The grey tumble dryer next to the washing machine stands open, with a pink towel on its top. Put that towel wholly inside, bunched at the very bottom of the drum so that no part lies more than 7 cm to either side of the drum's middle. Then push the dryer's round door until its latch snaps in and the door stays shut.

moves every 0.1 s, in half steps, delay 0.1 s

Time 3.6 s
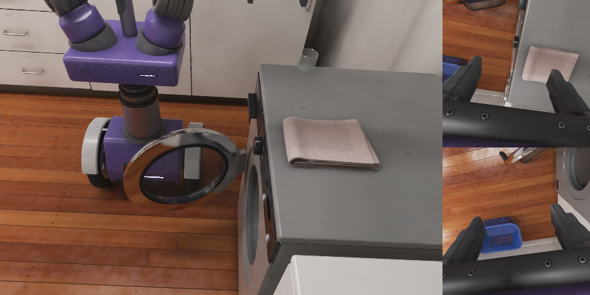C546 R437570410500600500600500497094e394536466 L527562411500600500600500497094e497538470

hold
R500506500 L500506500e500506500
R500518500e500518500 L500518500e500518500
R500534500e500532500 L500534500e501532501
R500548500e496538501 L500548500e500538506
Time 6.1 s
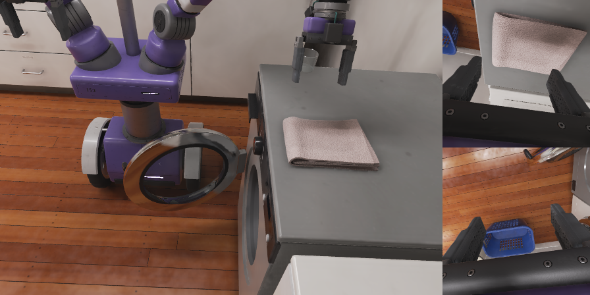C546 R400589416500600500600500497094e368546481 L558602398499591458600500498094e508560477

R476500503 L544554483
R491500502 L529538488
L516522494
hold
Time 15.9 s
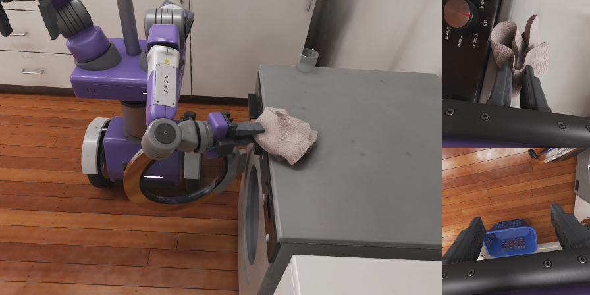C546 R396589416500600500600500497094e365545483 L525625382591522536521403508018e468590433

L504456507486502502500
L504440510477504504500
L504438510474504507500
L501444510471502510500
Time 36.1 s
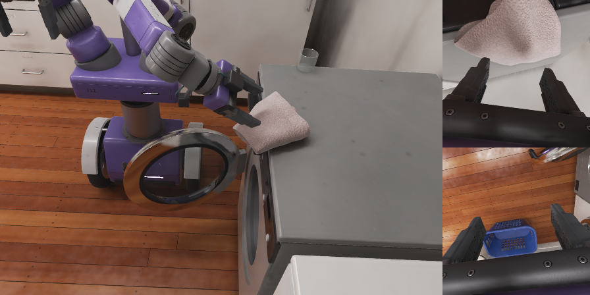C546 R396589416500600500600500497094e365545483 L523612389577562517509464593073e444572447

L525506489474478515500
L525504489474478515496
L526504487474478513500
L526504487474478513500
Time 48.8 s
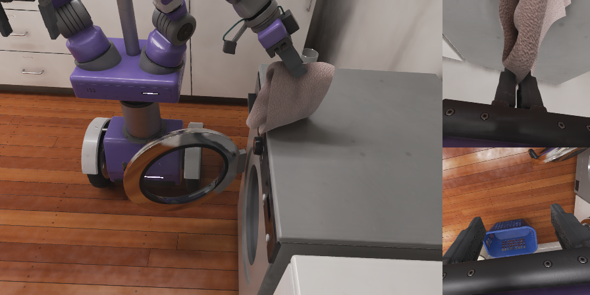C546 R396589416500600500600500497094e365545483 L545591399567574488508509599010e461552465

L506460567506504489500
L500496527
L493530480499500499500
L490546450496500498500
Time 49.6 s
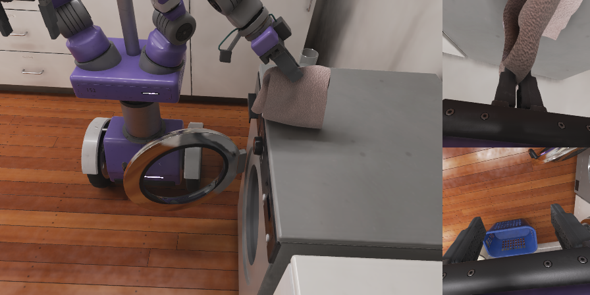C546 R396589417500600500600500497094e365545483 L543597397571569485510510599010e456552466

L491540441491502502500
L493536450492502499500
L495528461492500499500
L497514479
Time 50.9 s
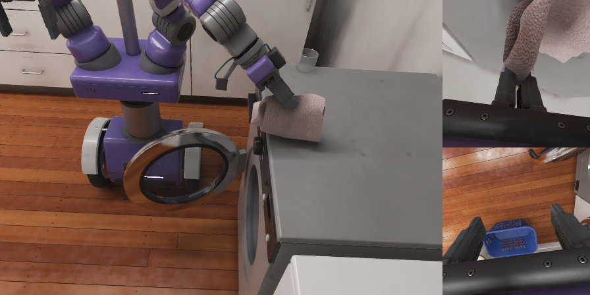C546 R396589416500600500600500497094e365545483 L542608389570567476510525596010e454555461

L503524546482496500500
L502530541483496502500
L502534538484498503500
L502536538486498502500
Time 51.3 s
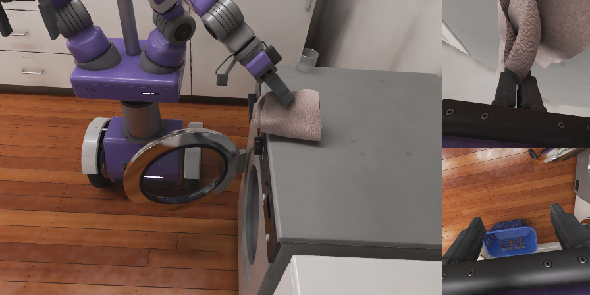C546 R396589416500600500600500497094e365545483 L542613399570564468507538592010e450552467

L501536537486498502500
L500534530487498501500
L501528523492498499500
L501518513
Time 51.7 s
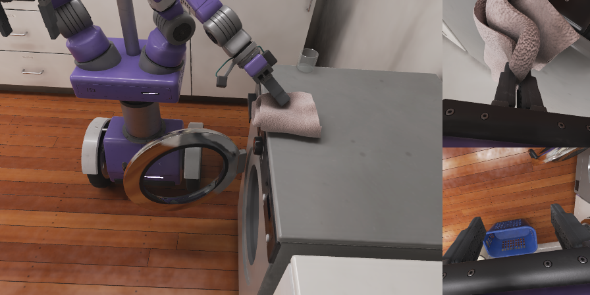C546 R396589417500600500600500497094e365545483 L542620406570561462505549587010e448551469

L502510506501500501500
hold
hold
hold
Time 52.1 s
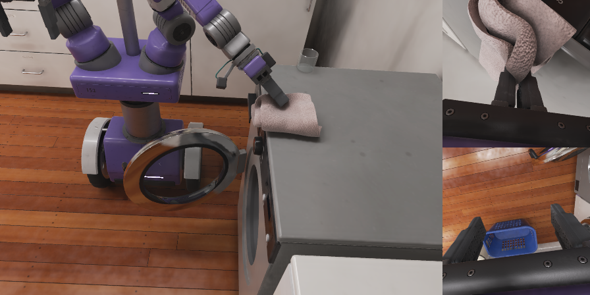C546 R396589416500600500600500497094e365545483 L543622408570559460506551586010e448551469

L501500501511506501500
L501496499518514500500
L501494499520516498500
L500494500517514498538
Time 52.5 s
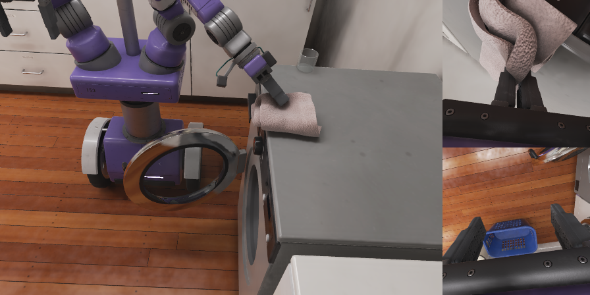C546 R396589416500600500600500497094e365545483 L543621407568561460510547588010e451549471

L500498500513508499500
hold
L500502500503502500500
L501498499
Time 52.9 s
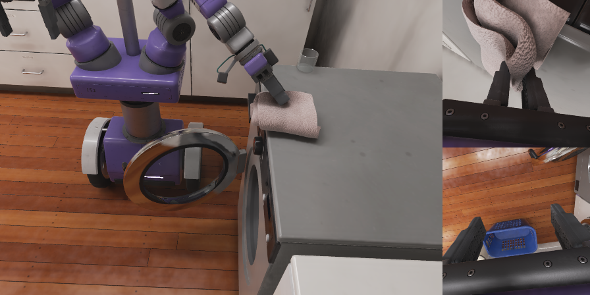C546 R396589416500600500600500497094e365545483 L543621407566564461516540591029e453548473

hold
L500496500503500500503
L497478500509500498500
L494454500516500497505
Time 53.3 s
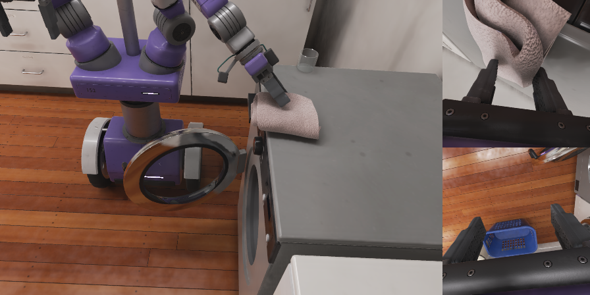C546 R396589416500600500600500497094e365545483 L543620407566564460516539591051e454548474

L490440501522502494500
L486438502525502492505
L476454500526506487500
L466476498528512483504
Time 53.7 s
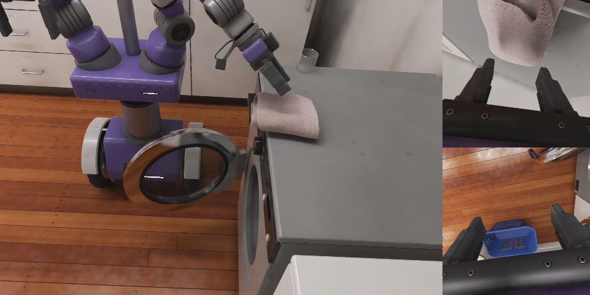C546 R396589416500600500600500497094e365545483 L541609408568567470519524595061e451547477

L460490500528514481500
L457496500528516481505
L456498499528516481500
L456500496527516479504
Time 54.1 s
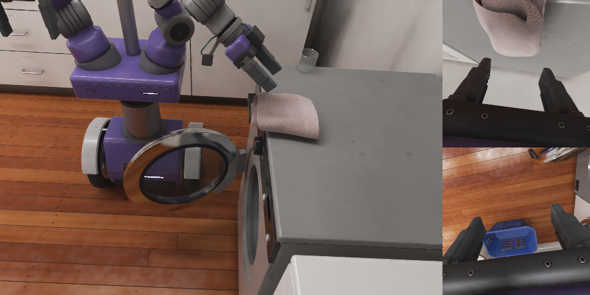C546 R396589416500600500600500497094e365545483 L532605407574563476530501595070e442549477

L455500497527516479500
L456498499528516481504
L459498499528516481500
L460502498527516479504
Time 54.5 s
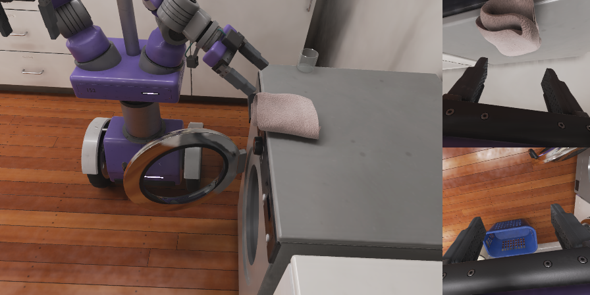C546 R396589416500600500600500497094e365545483 L523605407580556479540476589078e432553477

L465508496530514479500
L472512498530514479503
L482516500528514481500
L486520499528512481500
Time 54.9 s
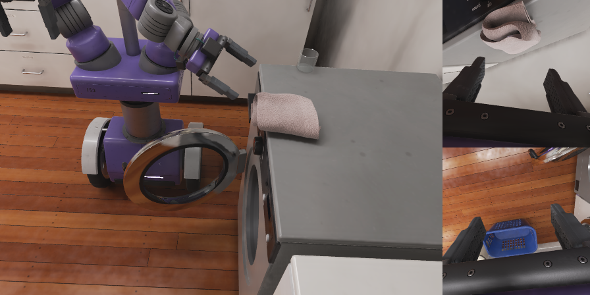C546 R396589416500600500600500497094e365545483 L515606406586547481544452576085e423558476

L487522498531512481500
L487524498531512481505
L489524499529512482500
L489522499528512480503
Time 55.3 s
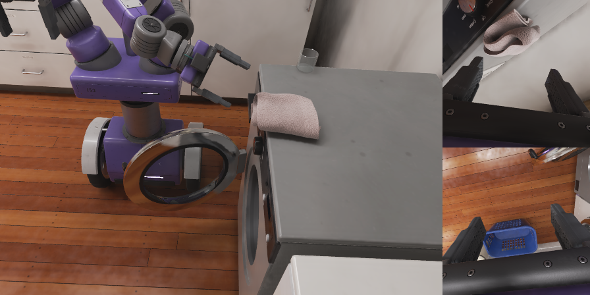C546 R396589416500600500600500497094e365545483 L512611406590539482541430558090e417564473

L487522498530512479500
L490522498531512481500
L495524497529512482500
L500524497531510481500
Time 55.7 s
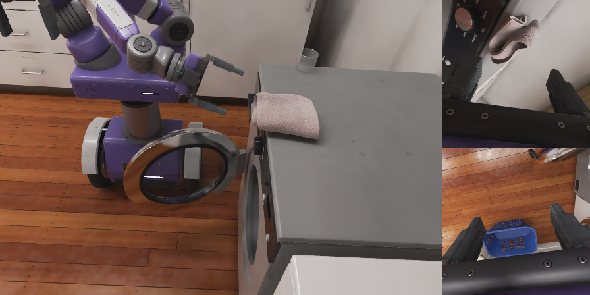C546 R396589416500600500600500497094e365545483 L510616406594529481534414537093e411572471

L506524498531510481500
L510524496531510481500
L510522496528510483500e488536481
L509518498524508484500e491532484
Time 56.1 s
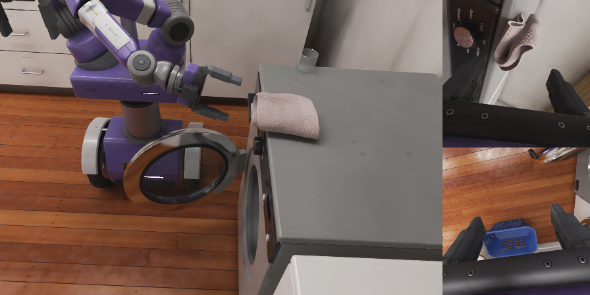C546 R396589416500600500600500497094e365545483 L511621405596520480523404513093e406581467

L507514499519506488500e492526488
L503510497513504491500
L501506499
L501502499501500499500
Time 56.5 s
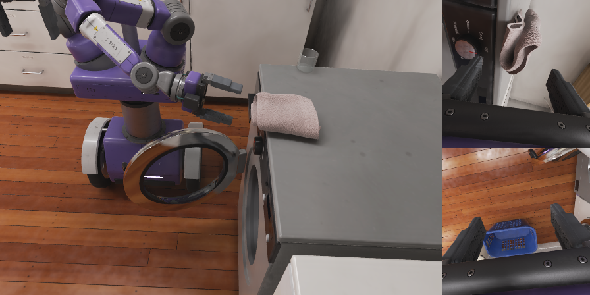C546 R396589416500600500600500497094e365545483 L512624405596514478514401498093e405587464

hold
L500500500
L503500500500502500500
L520498498501506501500
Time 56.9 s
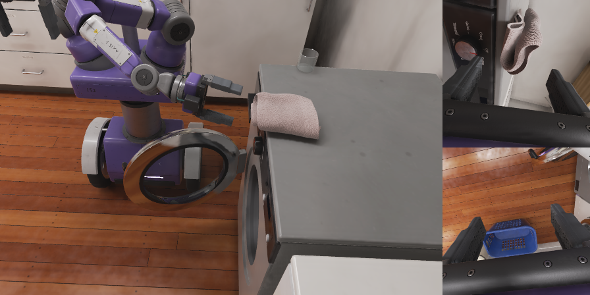C546 R396589416500600500600500497094e365545483 L513624404596514478514401497093e404587463

L537496497501510504500
L549498495501514504500
L552498492501514504500
L549500492501510504500
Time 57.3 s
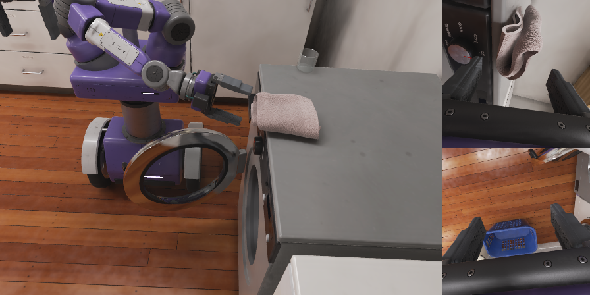C546 R396589416500600500600500497094e365545483 L518624404595516473515401496093e404593460

L542500490500508503500
L536500489501506501500
L529500490501504501500
L516500494
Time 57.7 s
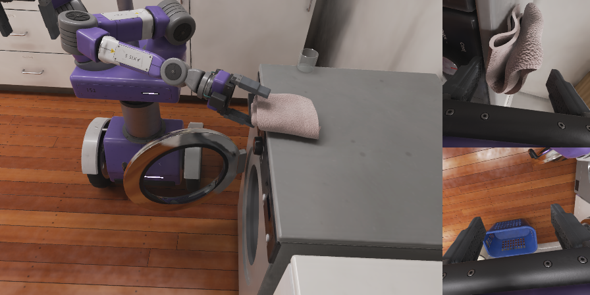C546 R396589416500600500600500497094e365545483 L529624402592519466517402493093e407606452

L504500499500502500500
L500500500
L500500500500500500460
L500500500500500500460
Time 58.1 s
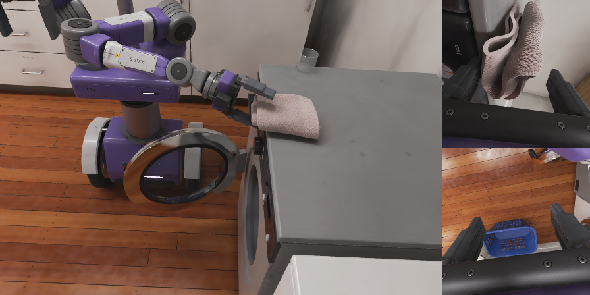C546 R396589416500600500600500497094e365545483 L531624401591519464518402493093e408609450

L500500500500500500460
L500500500500500500460
L500500500500500500460
L500500500500500500460
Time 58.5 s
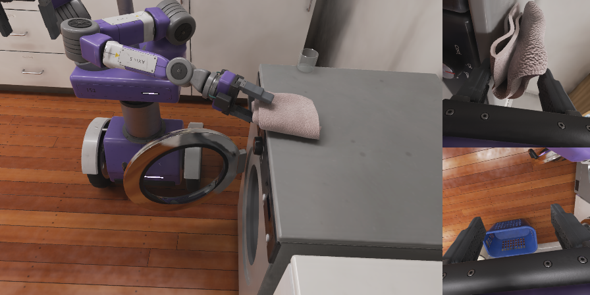C546 R396589416500600500600500497094e365545483 L531624401591519464518402493059e408609450

L500498500500500500490
L500498500500500500460
L500500500500500500490
L500500500500500500490
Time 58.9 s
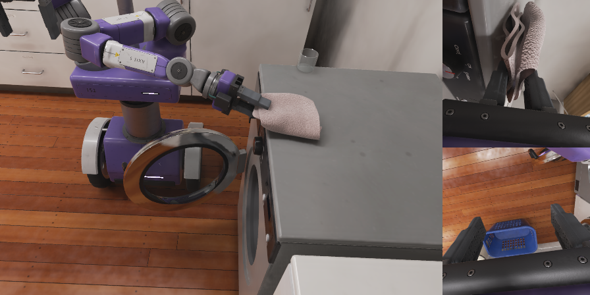C546 R396589416500600500600500497094e365545483 L531624401591520464518402493027e408608450

L500500500499500499490
L500500500499500499491
L500500500500500500490
L500500500500500500491
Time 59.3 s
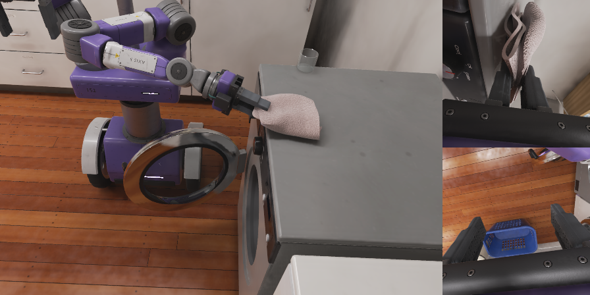C546 R396589416500600500600500497094e365545483 L531624401591519464518402493019e408609450

L500500500500500500491
L500500500500500500490
hold
hold
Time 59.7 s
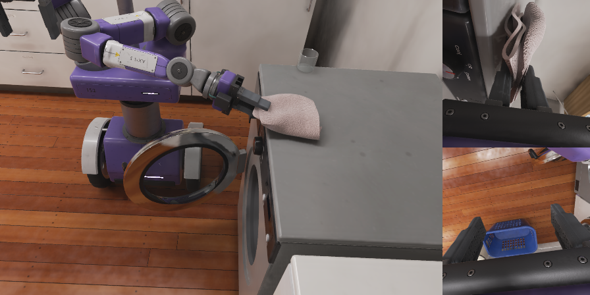C546 R396589416500600500600500497094e365545483 L531624401591520464519402493019e408608450

hold
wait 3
L496480501
L493460501500502500500
L491446502500504500500
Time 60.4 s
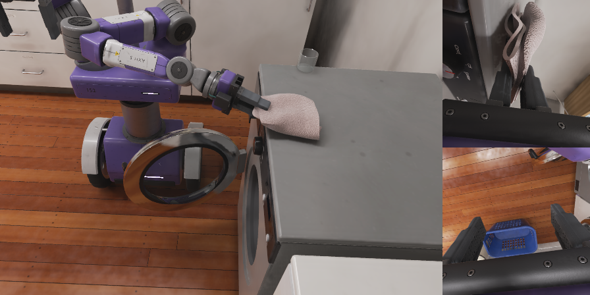C546 R396589416500600500600500497094e365545483 L531623401591520464519402493018e408606450

L491444502500504500500
L490452501
L493462501499502499500
L496478501
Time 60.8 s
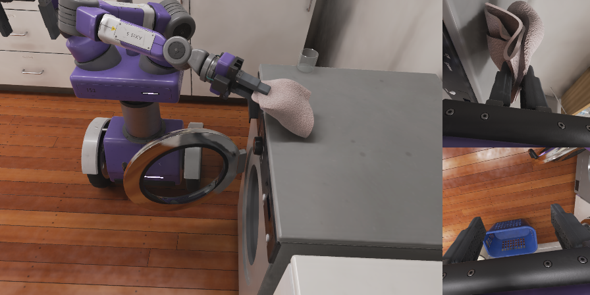C546 R396589416500600500600500497094e365545483 L529612402590521462519402492018e409591456

hold
hold
hold
hold
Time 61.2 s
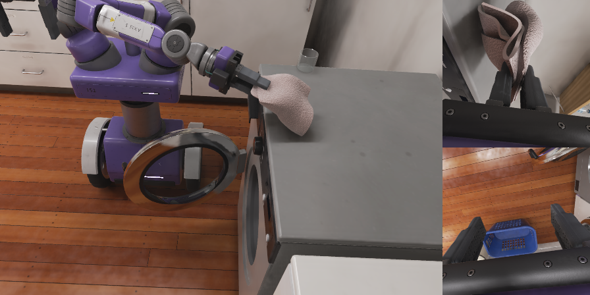C546 R396589416500600500600500497094e365545483 L529609402590521462519402492018e409589457

hold
hold
hold
hold
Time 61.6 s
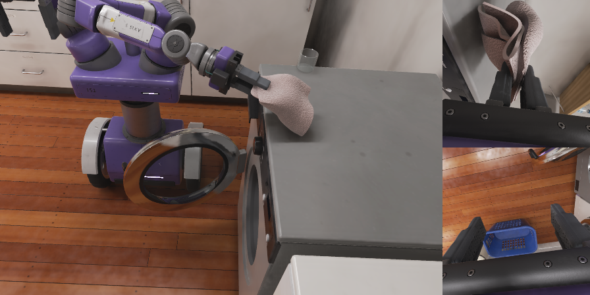C546 R396589416500600500600500497094e365545483 L529609402590521462519402492018e409589457

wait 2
L510500478
L521502457
L526516445499498499500
L520530445500496497500e549480470
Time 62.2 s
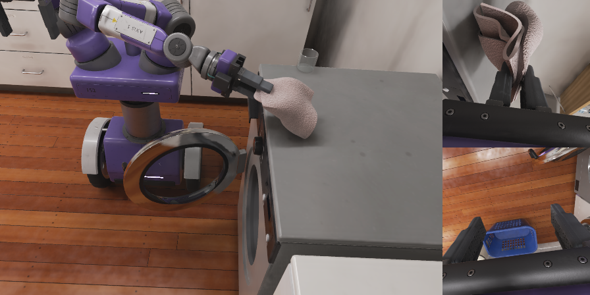C546 R396589416500600500600500497094e365545483 L531609397590521462519402492018e413587455

L505544461500496497500e524506476
L490550480497498497500e493544480
L483550493e475562484
L486542496499498499530e481548490
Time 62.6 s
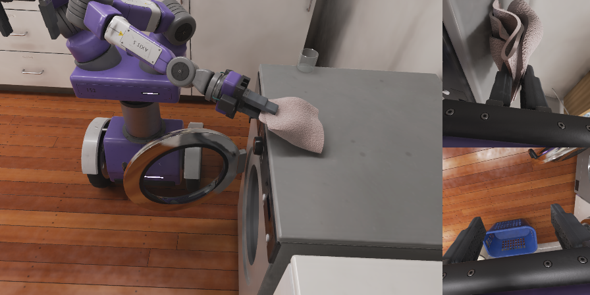C546 R396589416500600500600500497094e365545483 L533618389591520464518402493018e418588449

L494524500
L497508500500500500500
hold
hold
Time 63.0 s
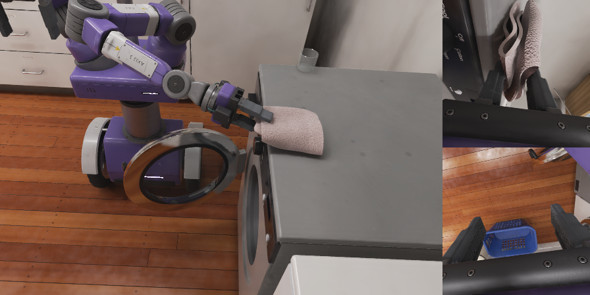C546 R396589416500600500600500497094e365545483 L531624389592519465518402493041e416594448

hold
L496498501500500500504
L478494509
L459490517501502501500
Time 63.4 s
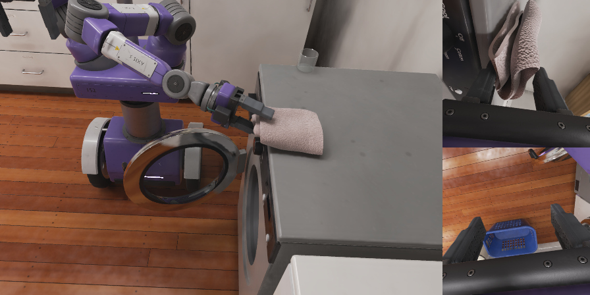C546 R396589416500600500600500497094e365545483 L530624389592519465518402493052e415594448

L445484522504510504500
L445480525506516510500
L458480521506518513500
L474484515499514514503
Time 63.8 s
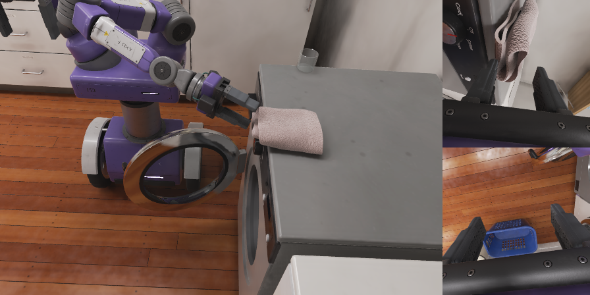C546 R396589416500600500600500497094e365545483 L520621393588524459521403490052e408588458

L487494506469498525500
L497498500437480537500
L501500499422472545500
L500500500421472546500
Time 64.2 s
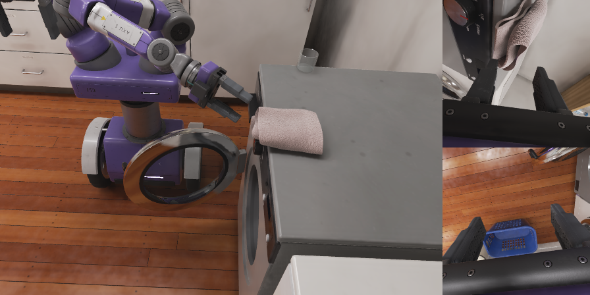C546 R396589416500600500600500497094e365545483 L516619395584529453538408512054e406585463

L500500500421472546500
L500500500421472546500
L500500500421472546500
L500500500419472545500
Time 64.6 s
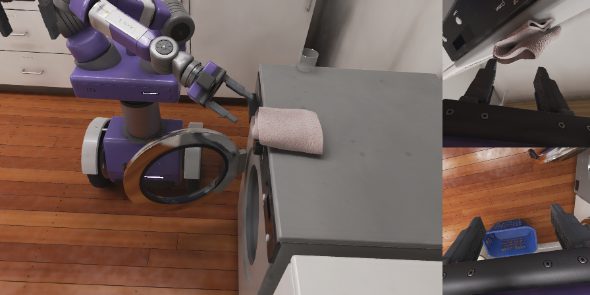C546 R396589416500600500600500497094e365545483 L516619395583530453555450567055e407583463

L500500500419472545500
L500500500421472546500
L500500500421472546500
L500500500422472545500
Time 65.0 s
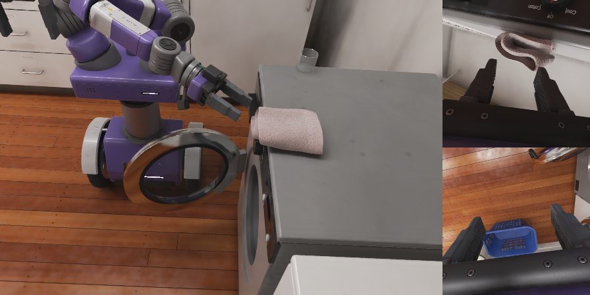C546 R396589416500600500600500497094e365545483 L516619395583529453544517588055e407583463

L500500500422472545500
L501500501426476544500
L508498509456488528500
L519496518489502515500
